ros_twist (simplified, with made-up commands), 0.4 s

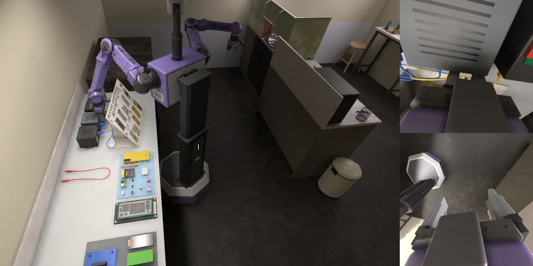R 78 -613 326, 0 0 -100, 0 -100 0, 94. L 391 413 51, 0 0 -100, 81 -59 0, 28. Base. Camera -898 846 1154, 46 -54 -71, -72 -69 6

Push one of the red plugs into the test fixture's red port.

right_twist: {linear: {x: 0.000, y: 0.000, z: 0.000}, angular: {x: 0.00, y: 0.00, z: 0.00}}
right_gripper: {position: 0.094}
left_twist: {linear: {x: -0.007, y: -0.003, z: 0.039}, angular: {x: 0.00, y: 0.00, z: 0.00}}
left_gripper: {position: 0.032}
cmd_vel: {linear: {x: 0.000, y: 0.000}, angular: {z: 0.000}}
